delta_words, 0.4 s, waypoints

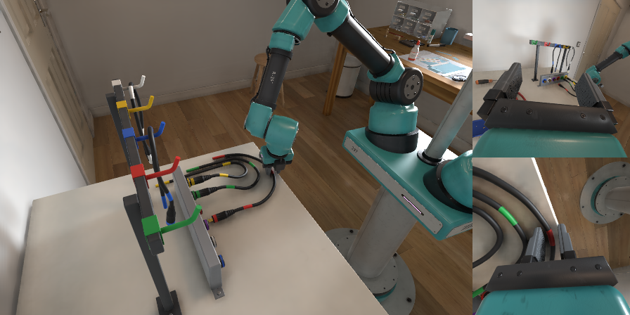R 127 647 699, -4 97 25, 98 -1 21, 25. L 463 326 240, -95 -28 15, 16 0 99, 94. Camera 665, 0 65 76, 100 -1 0

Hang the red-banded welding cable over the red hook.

R right 0 close 25
